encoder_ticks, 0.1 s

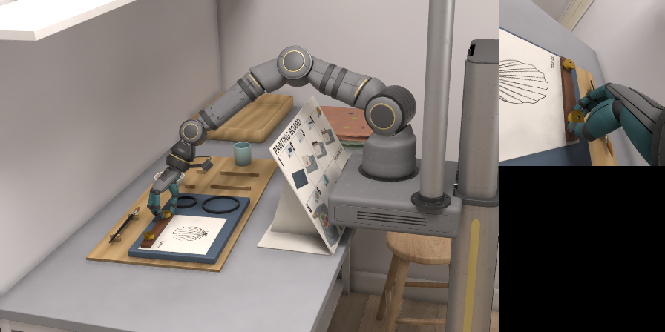R joints 13 64 37 73 -8 24 -49, 601 184 55, 0 0 -100, 59 81 0, 18, tips 14 24 104, 20 54 105, 5 55 104. Torso joints 584. Base. Camera -179 1725 885, 31 -87 -38, -95 -32 -4
2193,2777,2473,2882,1958,2326,1492,18,14,24,104,20,54,105,5,55,104,584,0,0,2048

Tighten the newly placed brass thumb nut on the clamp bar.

2136,2717,2386,2941,1985,2236,1630,3,17,53,91,18,38,99,4,42,99,584,0,0,2048
